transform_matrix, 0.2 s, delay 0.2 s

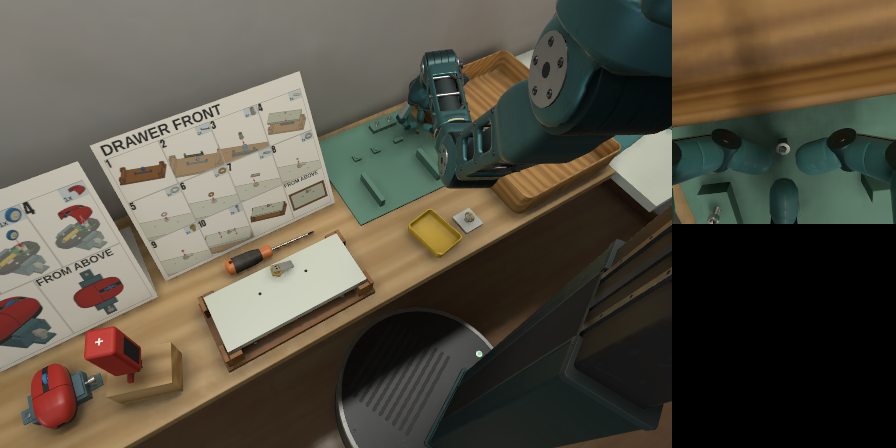R 361 -402 32, 0 0 -100, -43 90 0, 18, tips 0 -18 137, 15 9 136, -15 9 136. Base. Camera 103 384 831, 28 -45 -85, -82 -57 3
matrix: -0.903 -0.430 -0.001 0.361 -0.430 0.903 0.004 -0.402 -0.001 0.004 -1.000 0.032; gripper: 0.018; thumb: 0.000 -0.018 0.137; index: 0.015 0.009 0.136; middle: -0.015 0.009 0.136
base: 0.000 0.000 0.000

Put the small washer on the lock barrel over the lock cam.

matrix: -0.903 -0.429 0.001 0.362 -0.429 0.903 0.003 -0.402 -0.003 0.002 -1.000 0.012; index: 0.015 0.009 0.137; middle: -0.015 0.008 0.137
base: 0.000 0.000 -0.001
